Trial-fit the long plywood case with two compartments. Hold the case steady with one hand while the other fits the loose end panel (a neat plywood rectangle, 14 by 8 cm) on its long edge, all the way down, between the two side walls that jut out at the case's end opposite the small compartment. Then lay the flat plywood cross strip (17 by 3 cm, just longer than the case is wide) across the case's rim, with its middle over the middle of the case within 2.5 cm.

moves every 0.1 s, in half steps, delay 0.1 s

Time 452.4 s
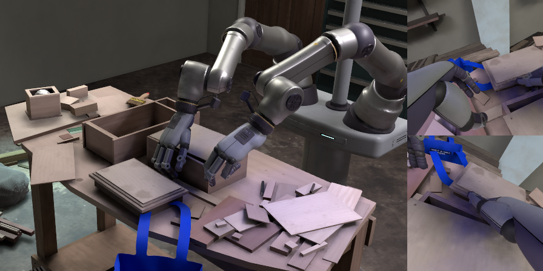C525 R499694602530595500426523437000t571605588i527598625m506602633r484597627 L518679568474594523566500575042t517477637i525419638m506417638r489470588

Rm500501501 L489518509501498502500t500496500m500506500r500500501
L490516508t500499500i500501500m500501500r500500501
L490514508501500502500t501488498i500505499m500505498r500501497
L492512506502500504500t500499500i500501500m500502500r500500499
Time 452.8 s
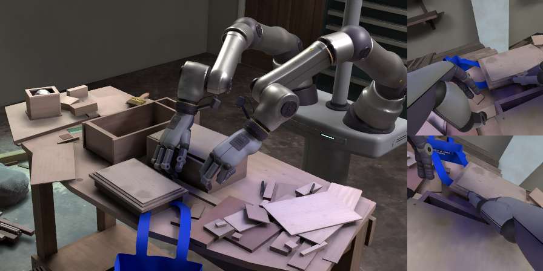C525 R499694602530596500426523437000t571605588i527598625m506602633r484597627 L516683570473593523566500575036t517475637i525422638m505421638r489469588

Rm500502500 L493512505t500496499i500504499m500504499r500500499
L497508503t499505501i500498500m500499500r500500502
L497506503m500499500
L496504502
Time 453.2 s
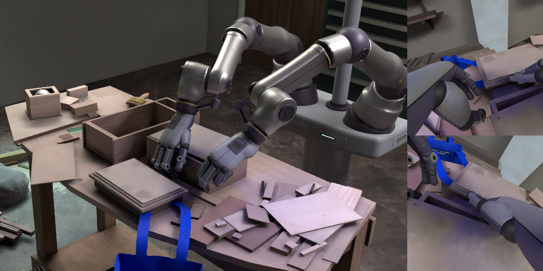C525 R499694602529596500426523437000t571605588i527598625m506602633r484597627 L514686572472593524566500575029t517470636i525425637m506424637r489470587

hold
Rm500503501
L500500500
hold
Rm500503500 Lr500500504
Lr500496508
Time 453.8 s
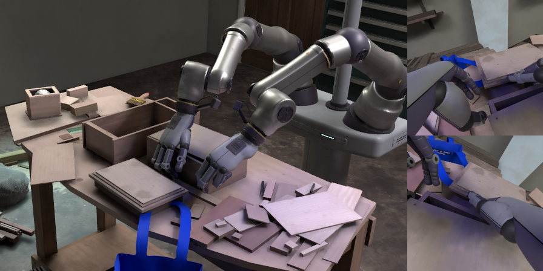C525 R499694602529596500426523437000t571605588i527598625m505602633r484597627 L514686572472593524566500575034t516473637i525423637m505423637r489470588

Lr500496508
Rm500503500 Lr500495508
Lr500495508
Lr500495507
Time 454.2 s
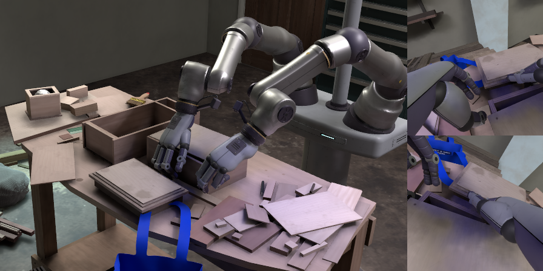C525 R499694602529596500426523437000t571605588i527598625m506603633r484597627 L514686572472593524566500575034t516474637i525423637m505423637r489465599

Lr500497506
Lr500498504
Lr500499504
Lr500499504
hold
